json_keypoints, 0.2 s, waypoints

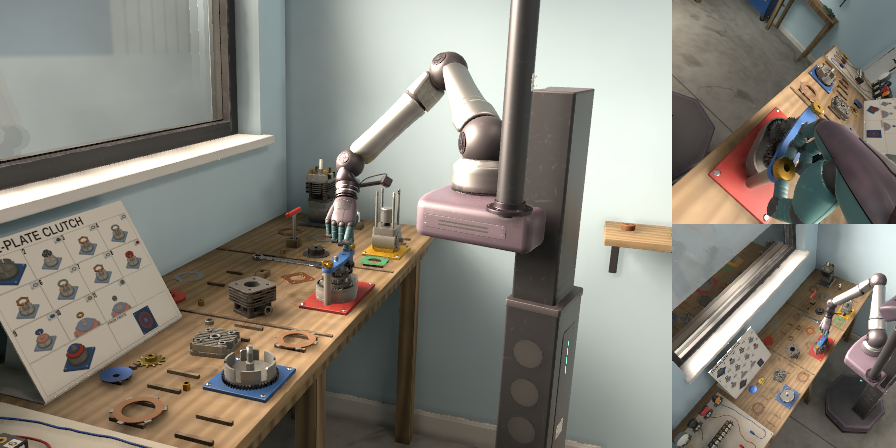R 411 15 100, 0 0 -100, -41 91 0, 12, tips 17 28 106, 18 65 107, 6 44 71, -10 40 64, -21 39 57. Base. Camera -511 1399 618, 55 -79 -26, -82 -57 1
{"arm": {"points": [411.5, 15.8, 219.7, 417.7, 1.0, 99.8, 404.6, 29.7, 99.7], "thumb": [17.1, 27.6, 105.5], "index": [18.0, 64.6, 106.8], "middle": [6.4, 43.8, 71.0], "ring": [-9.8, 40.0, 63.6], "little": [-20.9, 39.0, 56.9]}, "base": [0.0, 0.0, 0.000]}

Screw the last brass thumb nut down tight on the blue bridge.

{"arm": {"points": [411.7, 14.7, 219.7, 411.9, 4.5, 99.7, 410.3, 24.4, 99.7], "thumb": [18.0, 37.9, 102.5], "index": [19.8, 54.0, 102.9], "middle": [6.4, 43.8, 68.8], "ring": [-9.8, 40.3, 61.3], "little": [-20.2, 40.0, 54.3]}}
